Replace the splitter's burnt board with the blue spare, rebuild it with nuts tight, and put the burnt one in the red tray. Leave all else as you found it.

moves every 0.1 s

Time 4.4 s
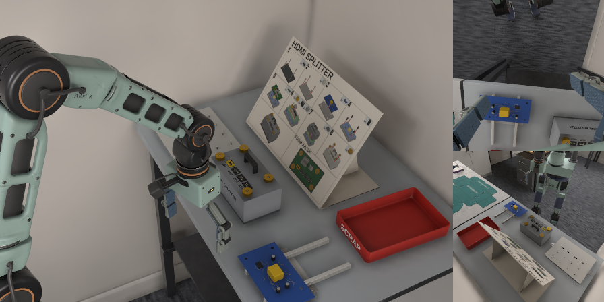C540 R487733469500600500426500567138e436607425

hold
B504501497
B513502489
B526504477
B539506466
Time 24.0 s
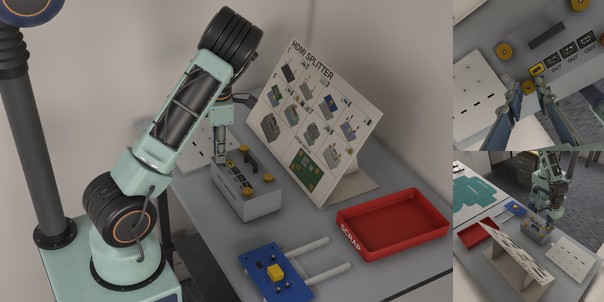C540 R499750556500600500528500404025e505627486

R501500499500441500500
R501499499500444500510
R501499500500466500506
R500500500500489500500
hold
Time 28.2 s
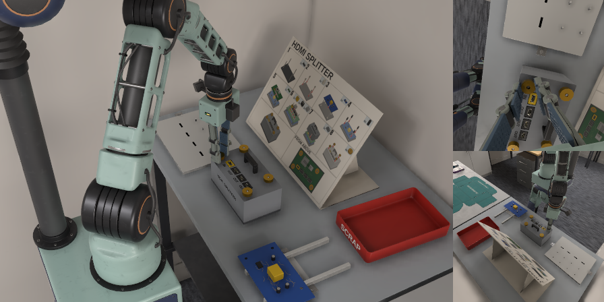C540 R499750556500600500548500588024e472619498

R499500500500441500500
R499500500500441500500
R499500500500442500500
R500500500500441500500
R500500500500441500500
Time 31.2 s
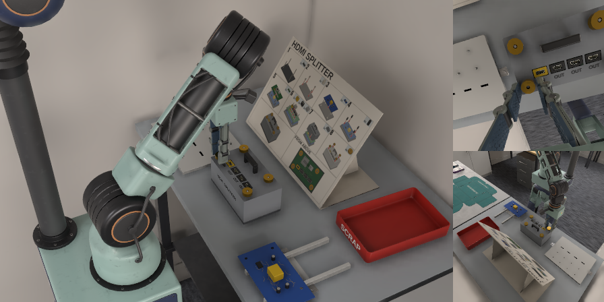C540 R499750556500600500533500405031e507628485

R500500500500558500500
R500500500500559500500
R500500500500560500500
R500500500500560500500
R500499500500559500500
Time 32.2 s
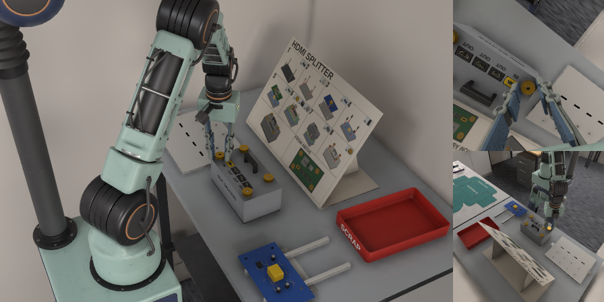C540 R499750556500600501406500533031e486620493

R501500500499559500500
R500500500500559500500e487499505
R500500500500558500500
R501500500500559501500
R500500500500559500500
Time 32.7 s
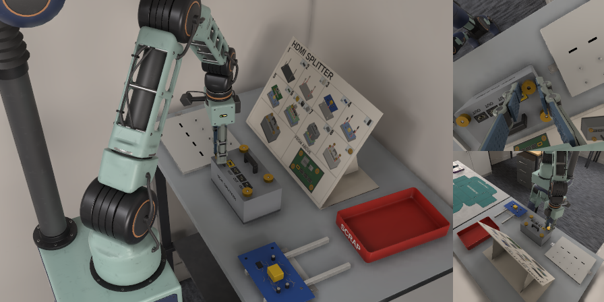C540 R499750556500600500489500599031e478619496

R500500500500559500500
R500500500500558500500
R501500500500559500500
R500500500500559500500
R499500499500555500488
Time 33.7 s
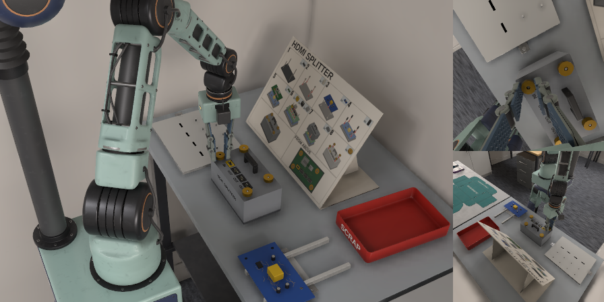C540 R499749556500600500596500527025e466619500

R500500500500453500500
R500500500500443500500
R500500500500441500500
R500500500500441500500
R500500500500441500500
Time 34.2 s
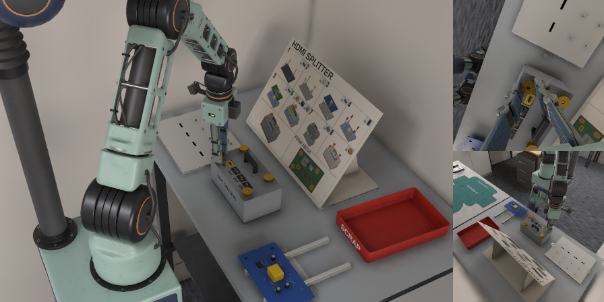C540 R499749556500600500538500593025e474619497

R499500500500441500500
R499500500500441500500
R499500500500441500500
R499500500500441500500
R499500500500441500500
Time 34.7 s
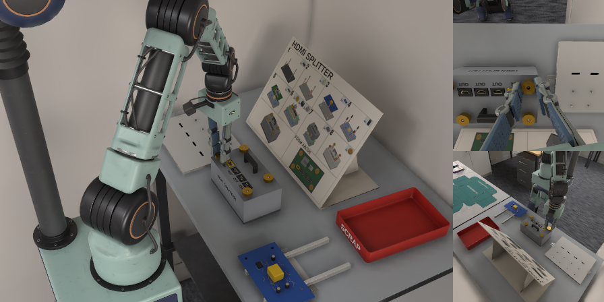C540 R499749556500600500425500566025e483619494

R499500499500441500500
R499500499500440500500
R499500499500441500500
R499500499500441500500
R499500499500440499500
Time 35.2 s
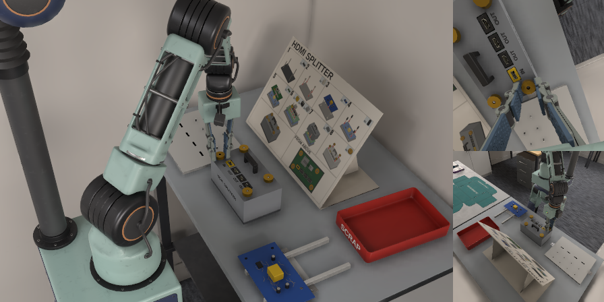C540 R499749556500600500404500472025e492621490

R499500499500442499500e521507492
R499500499500441500500
R500500499500441500500
R500500499500441500500
R500500499500441500500
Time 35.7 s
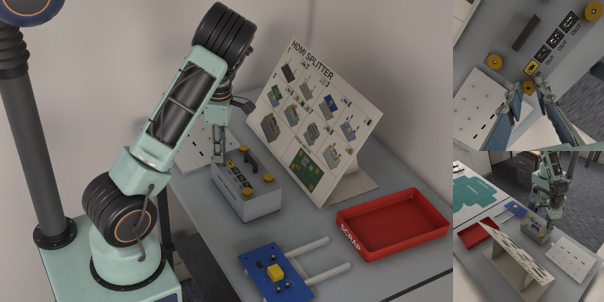C540 R499749556500600500496500400025e503626486

R500500499500441500500
R500499499500441500500
R500499499500446500510
R500499499500466500506
R500500500500489500500
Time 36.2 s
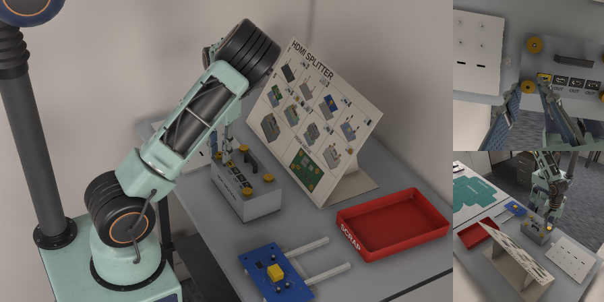C540 R499749555500600500579500439031e513632483

R500501501500498500500
hold
hold
hold
R499500500500525500500
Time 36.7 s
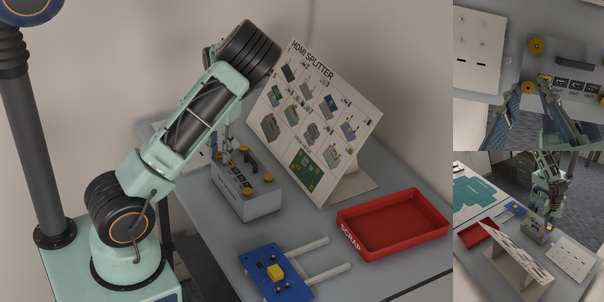C540 R499749556500600500577500437031e513632483

R499500500500550500500
R499500500500559500500
R500500500500559501500
R500500500500559501500
R500499500500559500500
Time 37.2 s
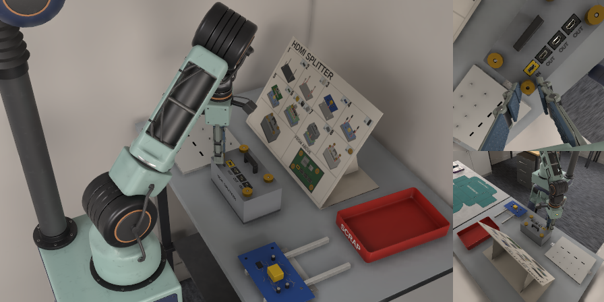C540 R499749556500600500478500402031e502625486

R500499500499559500500
R500500500499559500500
R500500501500558500500
R500500501500559500500
R500500500500559500500
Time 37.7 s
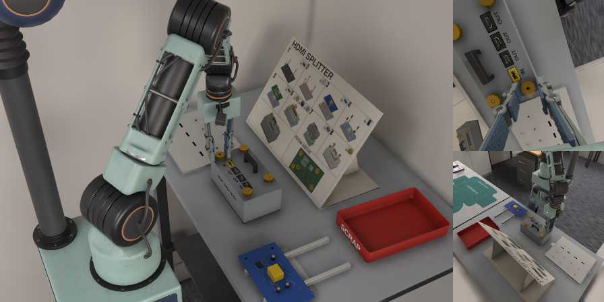C540 R499749556500600500402500478031e492621490

R500500500500559500500
R500500500500559500500
R500500500500559500500
R501500500500558500500
R500500500500558500500
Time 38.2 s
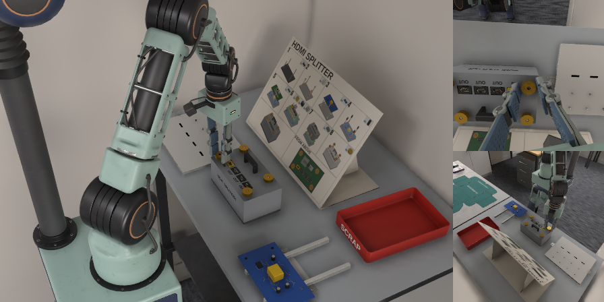C540 R499749556500600500438500579031e482619494

R500500500500558500500e488499505
R500500500500559500500
R501500500500559500500
R500500500500559500500
R500500500500559500500
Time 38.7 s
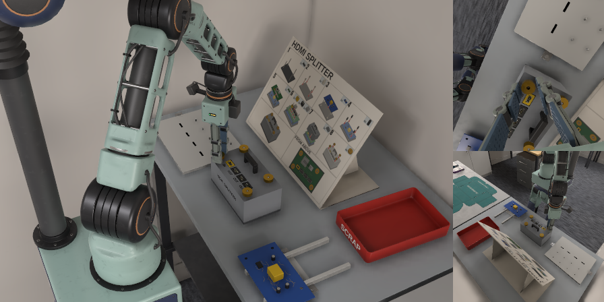C540 R499749556500600500544500590031e474619497

R500500499500559500500
R500500499500559500500
R500501500500555500488
R500501500500534500500
R500500500
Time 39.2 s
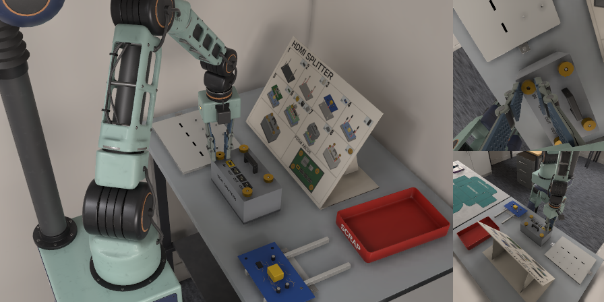C540 R499749556500600500597500526025e466619500

hold
hold
hold
R500499500500496500500
R500499500500475500500
R500499500500453500500
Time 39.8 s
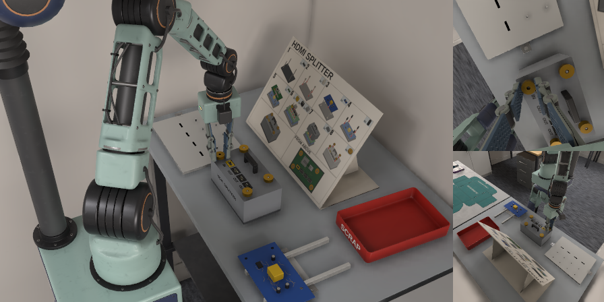C540 R499749556500600500595500532025e467619500

R500499500500443500500
R500498500500442500500
R500498500500441500500
R500498500501440500500
R500497500501441500500
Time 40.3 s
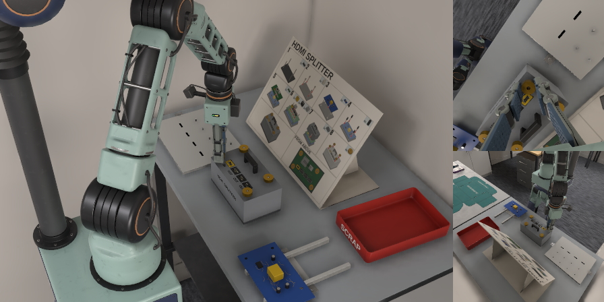C540 R499749556500600500505500600025e476619496

R500497500500441500500
R499499500500441500500
R499500500500445500500
R500500500500466500500
R500500500500488500500
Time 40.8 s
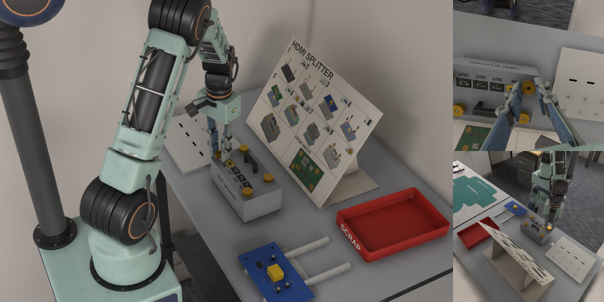C540 R499749556500600500421500561025e483619493

hold
hold
R498484502500501500500
R495470506500502500500
R484473517500505500500
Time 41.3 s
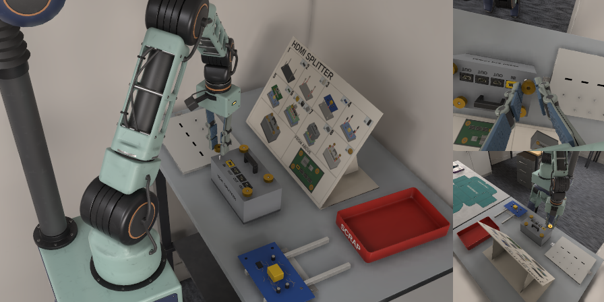C540 R498742557500600501421500561025e481617491

R475484529499508500500
R470493537499509500500
R468498537500510500500
R468500537501510500500
R468501538501510500500
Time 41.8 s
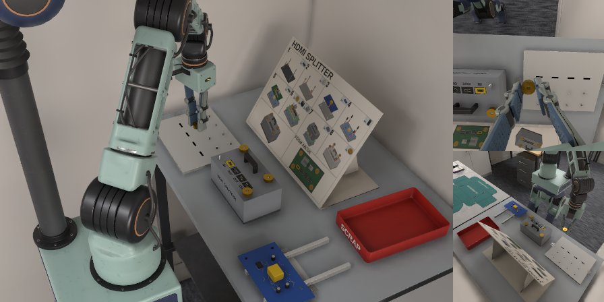C540 R482738576500600499432501574025e474622501

R469502538501510500500
R469503537501510500500
R469508536501510500500
R471515535501510500500
R474525531501508501500
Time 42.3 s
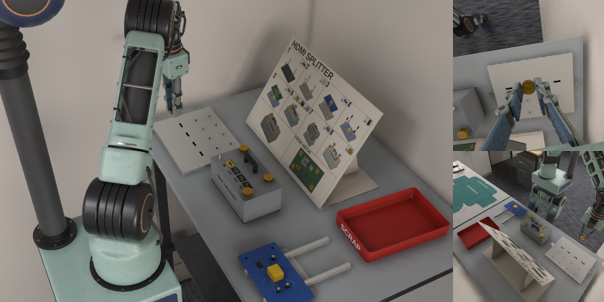C540 R467740594501600500446501584025e466635516

R479534525501506501500
R486541517501505500500
R491544511501503500500
R496541505
R499533502
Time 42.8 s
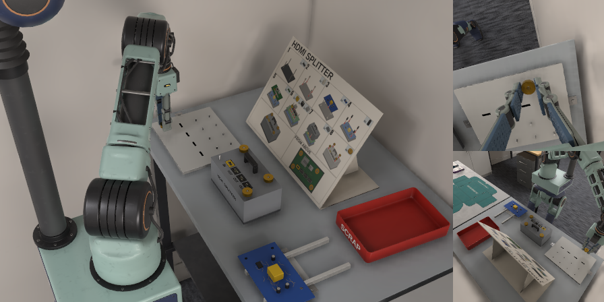C540 R458761604500600499454501589025e462651527

R500521500
R500512499
R501506499
hold
hold
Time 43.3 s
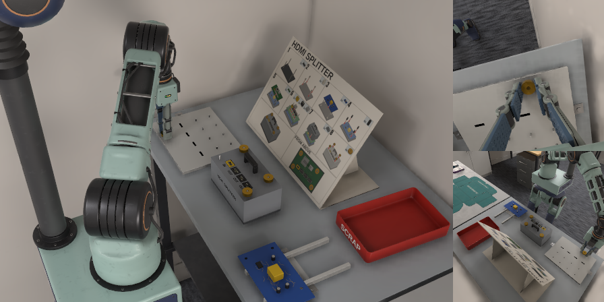C540 R458769604500600500454500589025e462654529

R501502500500500500510
R501502500500500500509
hold
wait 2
R500500500
hold
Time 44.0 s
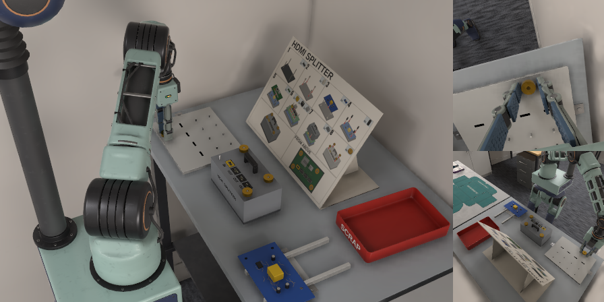C540 R458770604500600500454500589033e462655529

hold
R500484500e503492496
R501466499e504482491
R505455497
R509454493
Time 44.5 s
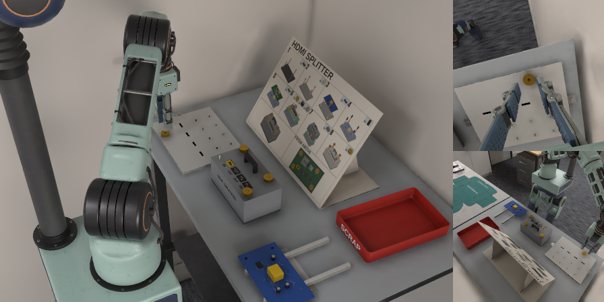C540 R459757604500600501454499589034e463648525

R517458488
R525462482
R532472477
R536482474
R539491473
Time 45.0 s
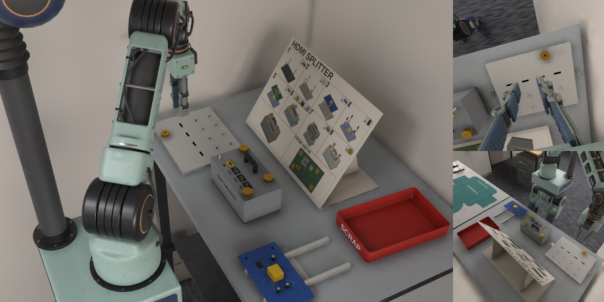C540 R471740595500600501454499589034e470632513

R541496472
R541499471
R541500471
R541500471
R541500471
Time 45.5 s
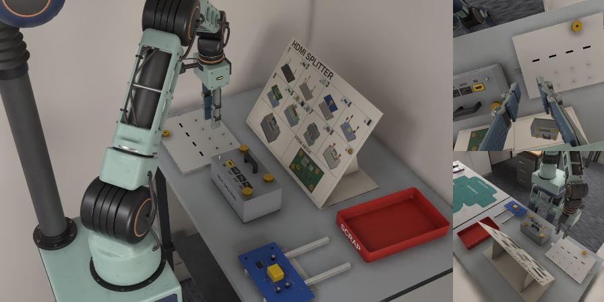C540 R496738578499600501454499589034e479625503

R541500472
R539501473
R531506478
R522511484
R510508493499500499500
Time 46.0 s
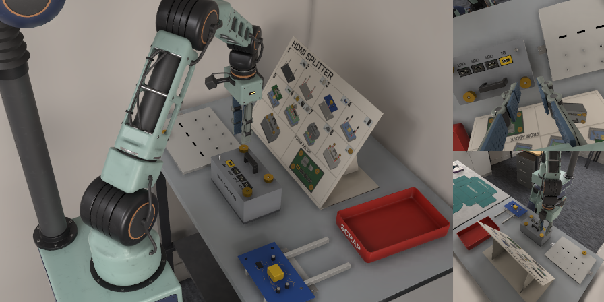C540 R514741565499600501454499589034e487623496

R503503498
hold
R500500500
R500502500
R500509500
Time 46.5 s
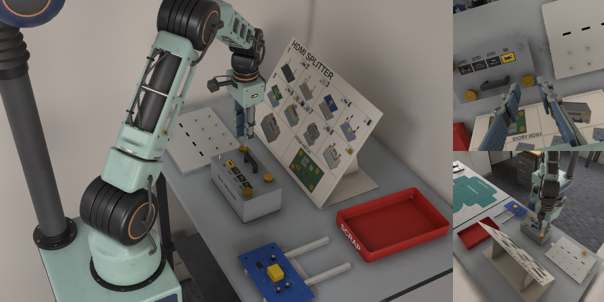C540 R515742564500600500454500589034e487623497

R500518500
R500520500
R500517500
R500509500
hold
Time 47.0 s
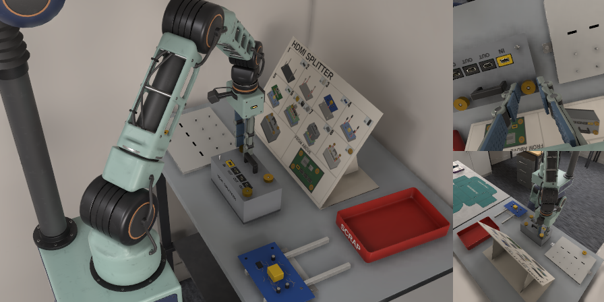C540 R515750564500600500454500589034e488627500

hold
R500500500500500500480
hold
hold
hold
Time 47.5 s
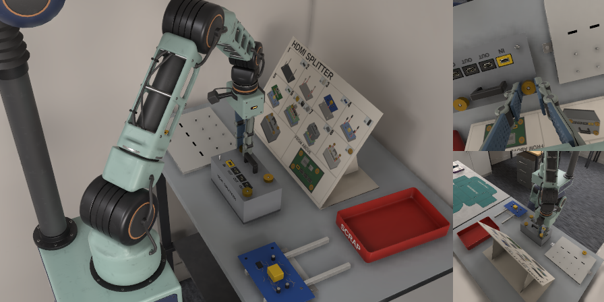C540 R515750564500600500454500589025e488627500

hold
hold
hold
hold
R500500500500475500500
R500500500500450500500
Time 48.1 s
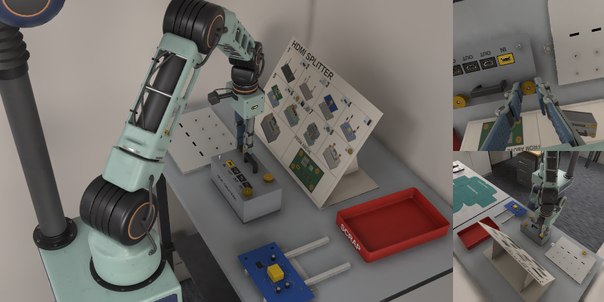C540 R515750564500600500450500587025e490627499

R500500500500442500500
R500500500500441500500
R500500500500441500500
R500499500500441500500e520505490
R500499500500441500500
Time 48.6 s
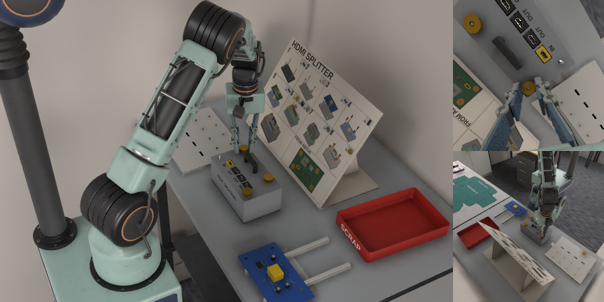C540 R515750564500600500401500483025e499629495

R500499500500441500500
R500499500501441500500
R500499500501441500500
R500499500500442500500
R500499500500441499500
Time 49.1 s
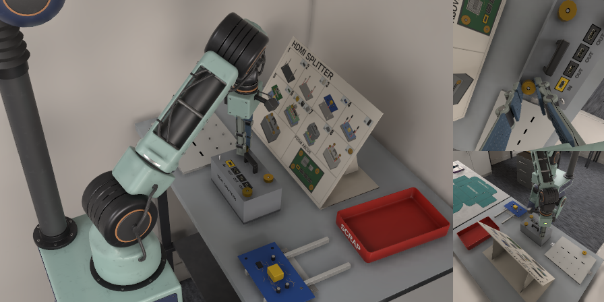C540 R515750564500600500472500404025e509633490

R500499500501440500500
R501499500501441500500
R501499500500441500500
R501499500500445500510e517514491
R501499500500466500506
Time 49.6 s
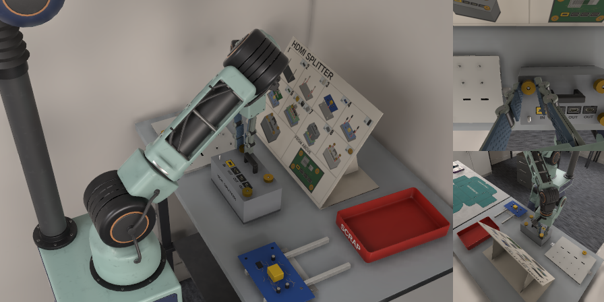C540 R515750564500600500573499432027e517640486

R500500499500488500500
hold
hold
hold
R499500500500525501500
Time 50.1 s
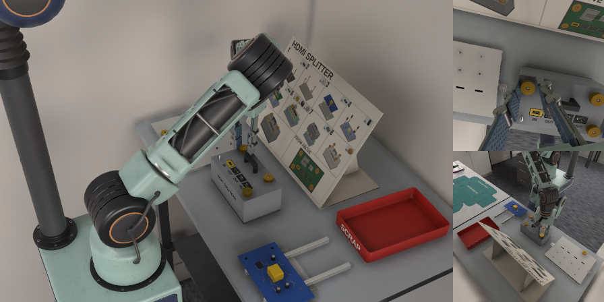C540 R515750564500600500580500440031e518640486

R499500500500550501500
R500500501500558500500
R500500500500559500500
R500500500500559500500
R500500500500559500500
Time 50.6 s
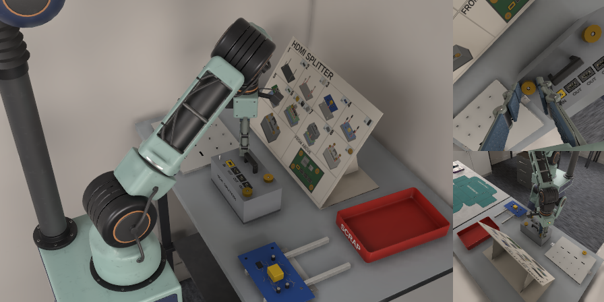C540 R515750564500600500488500401031e510634490

R499500500500559500500
R499500500500559500500
R500499500500559500500
R500500500500559501500e487495507
R500500501500559501500
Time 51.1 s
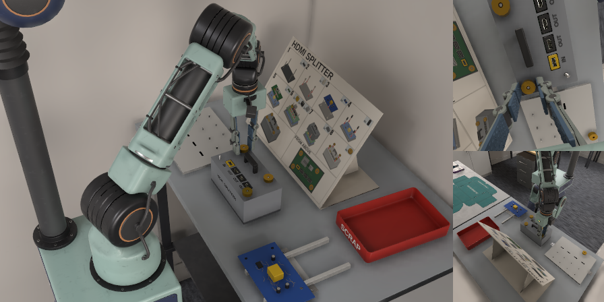C540 R515750564500600500405500468031e500629494

R501500500500559500500
R500500500500559500500
R500500500500559500500
R500500500500559500500
R500500500500558500500
